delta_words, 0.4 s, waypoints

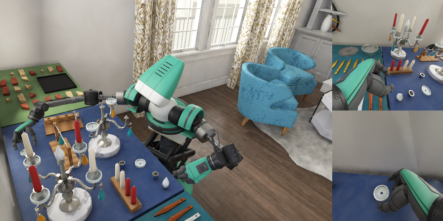R -660 855 929, 28 79 -55, -89 0 -45, 47, tips 15 4 124, 14 89 126, 7 43 74, -10 40 66, -21 39 60. L 115 689 665, -49 72 49, 71 0 70, 14, tips 15 -26 124, 16 -68 126, 6 -43 74, -10 -40 66, -21 -39 59. Base. Camera 891, 5 52 85, 100 -9 0

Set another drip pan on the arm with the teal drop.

R right 8 down 22 near 15 tipaway 0 close 1t500500500i500500500m500500500r500500499l500500500 L right 0 open 1t500500500i500500500m499500500r500500500l500500500 B500500500
